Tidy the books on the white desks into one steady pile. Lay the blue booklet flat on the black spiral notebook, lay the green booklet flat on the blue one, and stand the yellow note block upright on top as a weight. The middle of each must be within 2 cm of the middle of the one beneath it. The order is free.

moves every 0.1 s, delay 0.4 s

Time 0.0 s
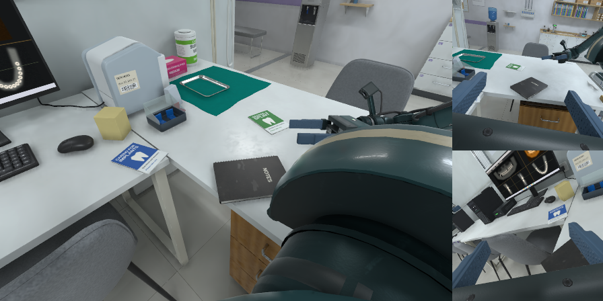C540 R537565346401507513515533593110e601503293 L434541272563508577576511436110e401591179

hold
R494500504
R484499510
R474499519500500499500
R469500526
R465500532501501498500
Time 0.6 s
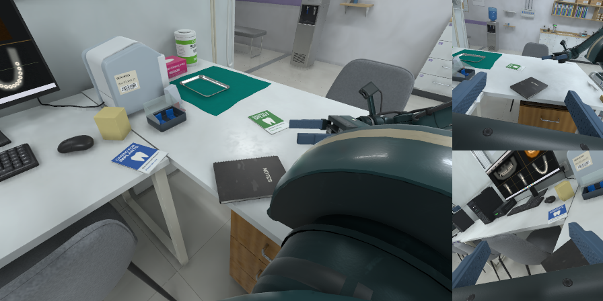C540 R536565347401507513515533593110e601503293 L434541272563508577576511436110e401591179

R463500535
R462500537500501498500
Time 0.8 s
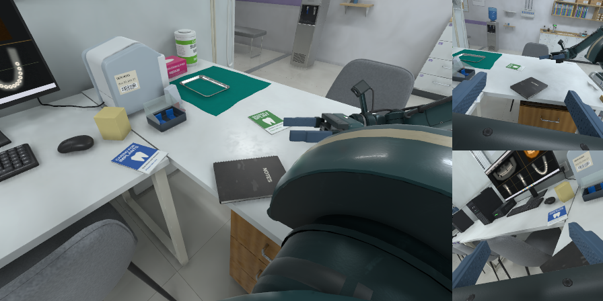C540 R531565350401508513515533593110e601505296 L434541272563508577576511436110e401591179

R462500537500501498500
R461501537501501498500
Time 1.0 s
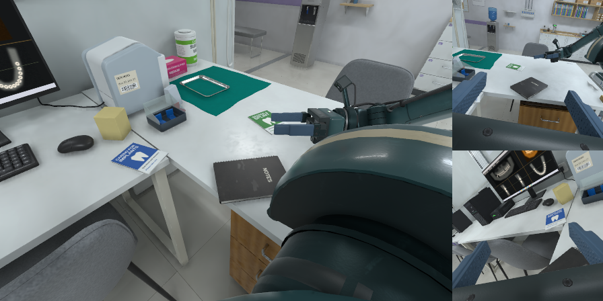C540 R523565357401509513516532593110e601508301 L434541272563508577576511436110e401591179

R461501536501501497500
R460502535501501497500
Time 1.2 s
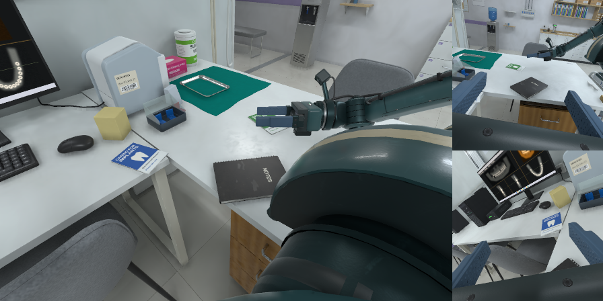C540 R515565365401510514516532593110e599512308 L434541272563508577576511436110e401591179

R459502533501501497500
R457504530501501496500
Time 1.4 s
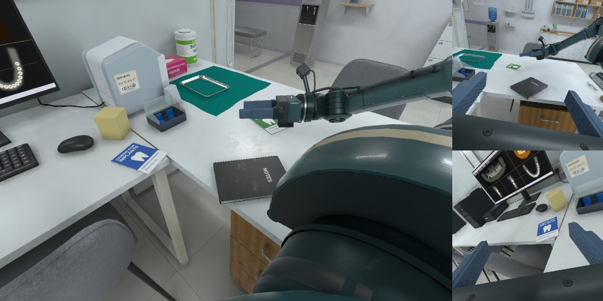C540 R507565373402512514517531594110e597517315 L434541272563508577576511436110e401591179

R455504528501501495500
R457505522501501495500
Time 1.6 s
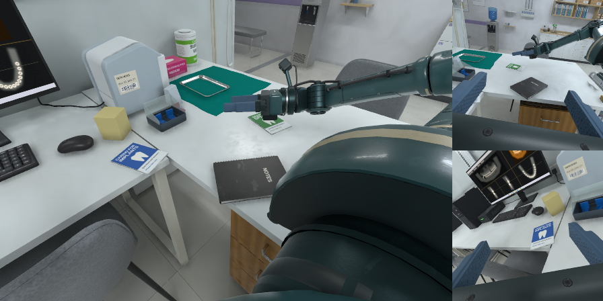C540 R498565380402514514518530594110e594522322 L434541272563508577576511436110e401591179

R463505515501502495500
R467505510502502495500
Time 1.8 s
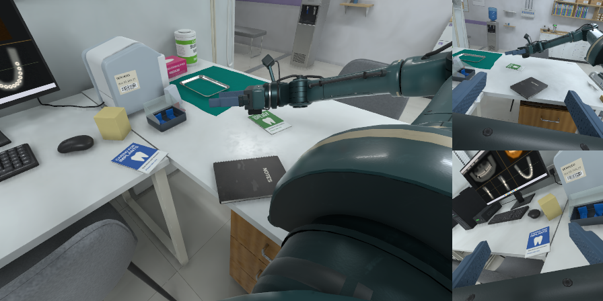C540 R488566387402516514518529594110e590529329 L434541272563508577576511436110e401591179

R465506506502502494500
R459509500502502493500
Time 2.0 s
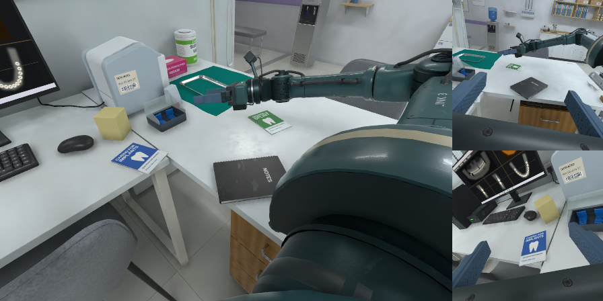C540 R479567392403520514519528594110e585538334 L434541272563508577576510436110e401591179

R456511494502501491500
R455514487502501488500
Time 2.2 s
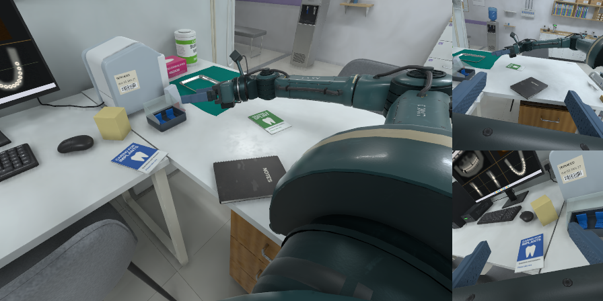C540 R471569394404524516522526594110e581545337 L434541272563508577576511436110e401591179

R458518483502502486500
R461521479503502484500
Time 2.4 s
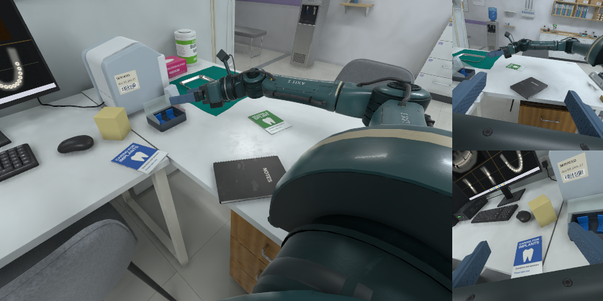C540 R463571394406529517524523594110e575550341 L434541272563508577576511436110e401591179

R465523478503502482500
R472523481502503482500
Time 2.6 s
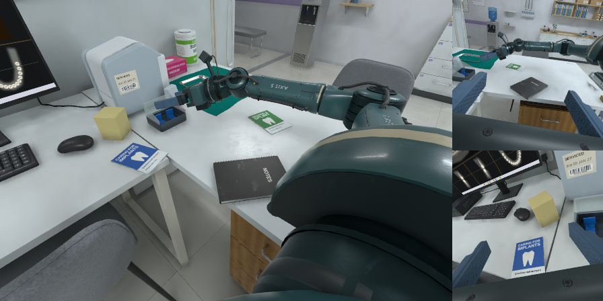C540 R453574392409536518526520594110e568552344 L434541272563508577576510436110e401591179

R479523485502503482500
R486520491502502483500
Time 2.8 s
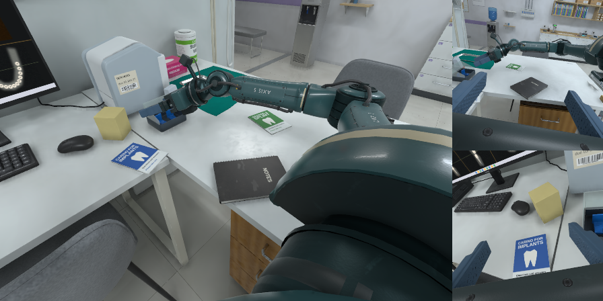C540 R444578387414546520530515594110e561552347 L434541272563508577576511436110e401591179

R490516495501502486500
R495508498
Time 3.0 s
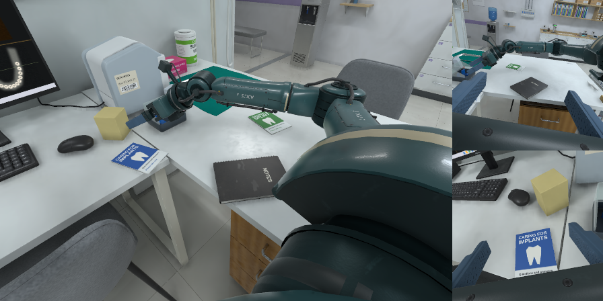C540 R438583383421557523533509594110e553553349 L434541272563508577576511436110e401591179

R499503499500501498500
hold
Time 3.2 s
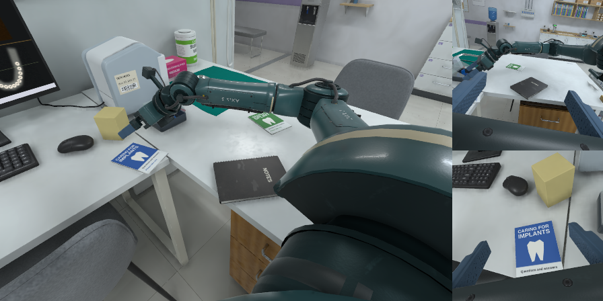C540 R434588381429566525535503594110e546553351 L434541272563508577576511436110e401591179

hold
R500501500e501505499 L500501500
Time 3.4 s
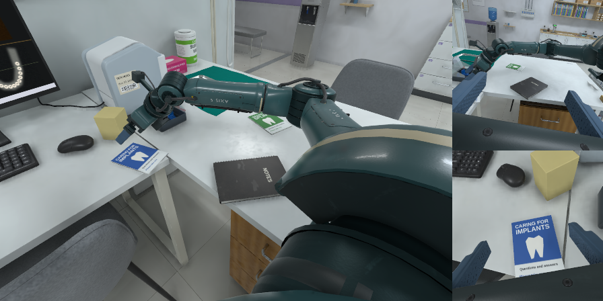C540 R433590380434570526536500593110e543553351 L434541272563508577576510436110e401591179

R500506500e500510499 L500507500e500507500
R500515500e499516500 L500515500e500515500
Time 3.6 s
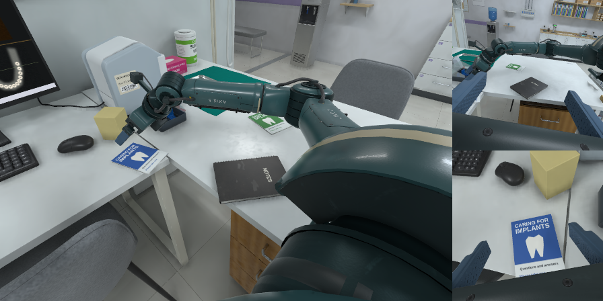C540 R433590380434571526537500593110e543553351 L434541272563508577576511436110e401591179

R499521500e500520500 L500521500e500521500
R500522500e500522500 L500522500e500522500
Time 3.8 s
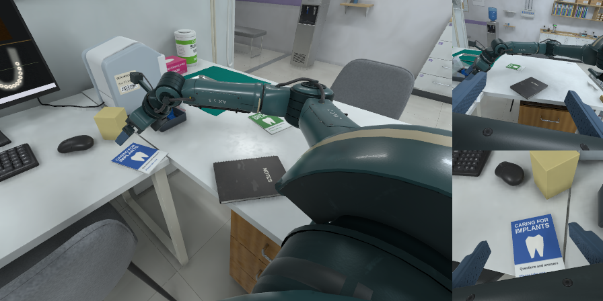C540 R433590380434571526537500593110e543554351 L434541272563508577576510436110e401591179

R500518500e500519500 L500518500e499519501
R500510500e500512500 L500510500e499511501
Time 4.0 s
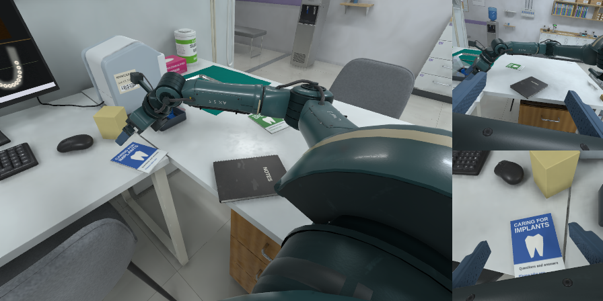C540 R433590380434571526537500593110e543554351 L434541272563508577576511436110e401591178

hold
hold
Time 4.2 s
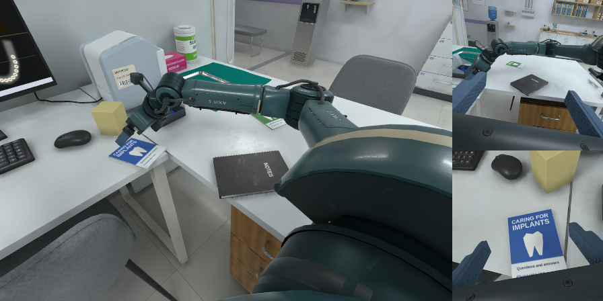C540 R433590380434571526537500593110e543554351 L434541272563508577576510436110e401591178

hold
hold
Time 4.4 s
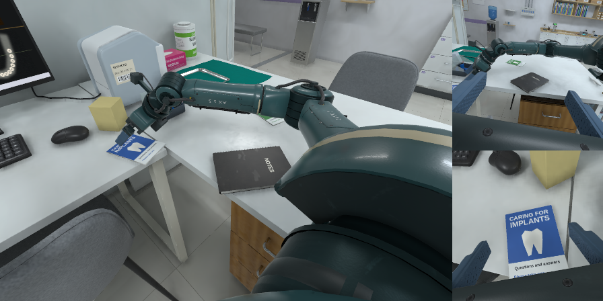C540 R433590380434571526537500593110e543554351 L434541272563507577576510436110e401591179

R500502500
R498508501
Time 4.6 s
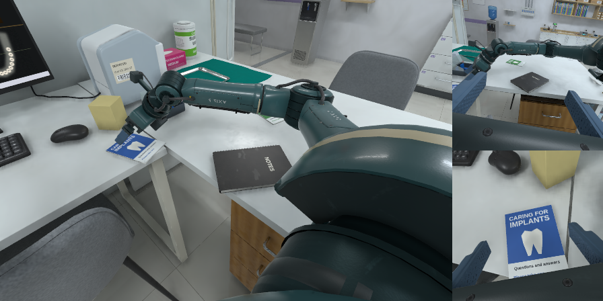C540 R433589380434571526537500593110e543554351 L434541272563507577576511436110e401591179

R495515502
R494519503500501500500
R494520504500502500500
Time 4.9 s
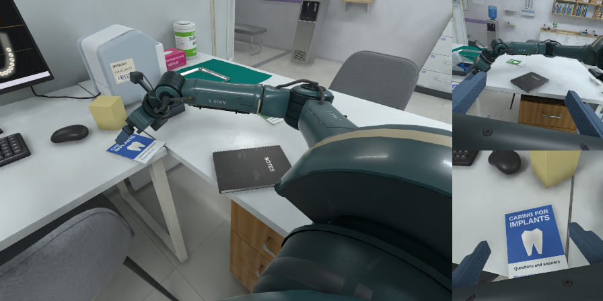C540 R433590380434571526537500593110e543554351 L434541272563507577576511436110e401591179

R494520503500502500500
R494518503
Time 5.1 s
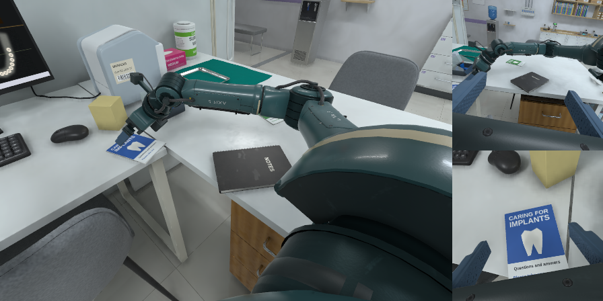C540 R433592381434571526537500593110e541555351 L434541272563508577576511436110e401591179

R497515502500501500500
R499512500
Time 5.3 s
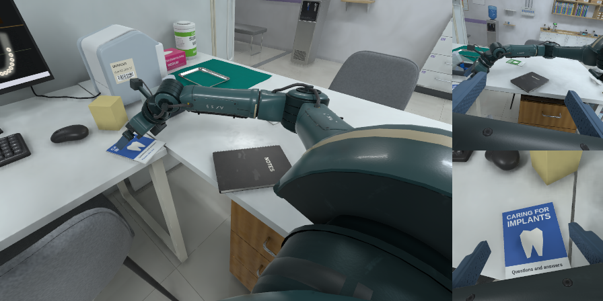C540 R431596381434571527538500593110e540557350 L434541272563508577576510436110e401591179

R500509500
R500507500
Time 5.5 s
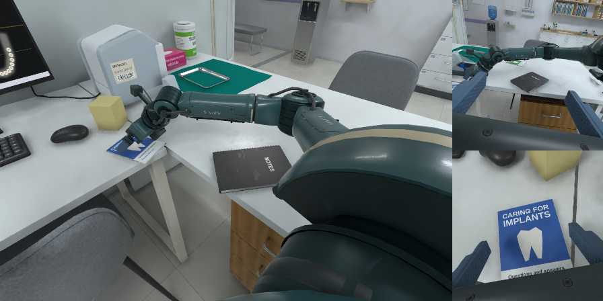C540 R430600382435571528539500592110e538559350 L434541272563508577576510436110e401591179

R501506500
hold
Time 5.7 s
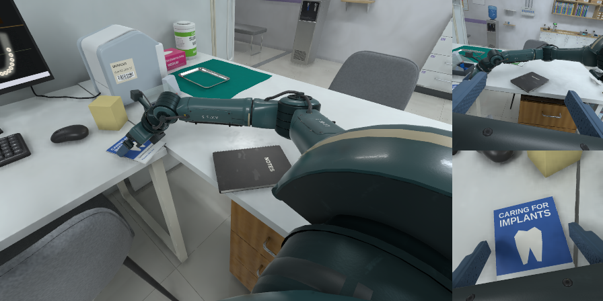C540 R429604382435571528539500592110e538560350 L434541272563508577576510436110e401591179

hold
R501506500499500499484
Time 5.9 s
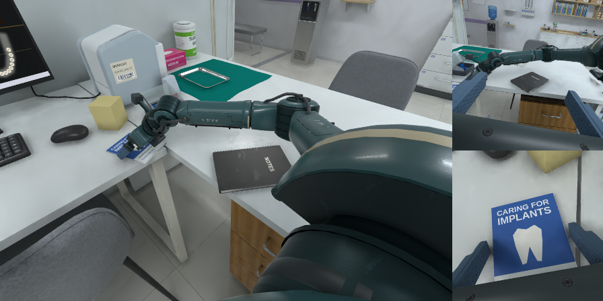C540 R429605382435570528539500592110e538561350 L434541272563508577576511436110e401591179

hold
hold
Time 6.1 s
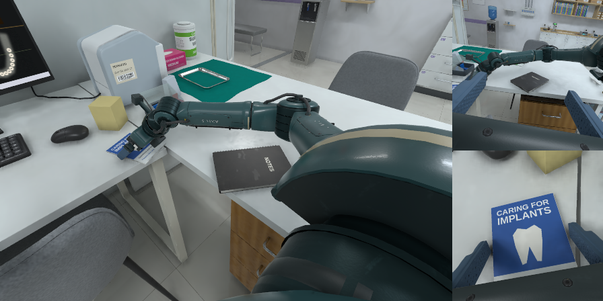C540 R429605382435570529539499592110e538561350 L434541272563507577576511436110e401591179

hold
hold
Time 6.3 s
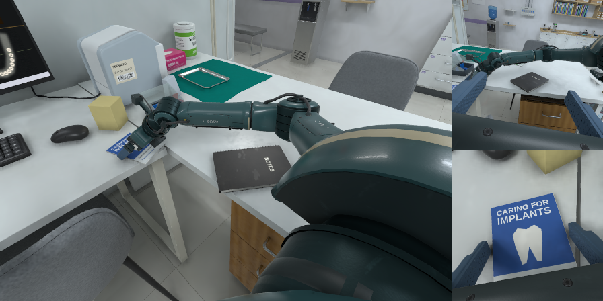C540 R429605382435570529539499592110e538561350 L434541272563507577576511436110e401591179

hold
R502494500
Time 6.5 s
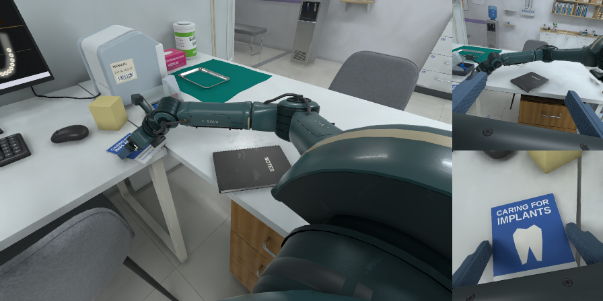C540 R429605382435570529539499592104e538561350 L434541272563507577576511436110e401591179

R505481500
R515469497499497500500
R528468493500494500500
R541478491500492500500
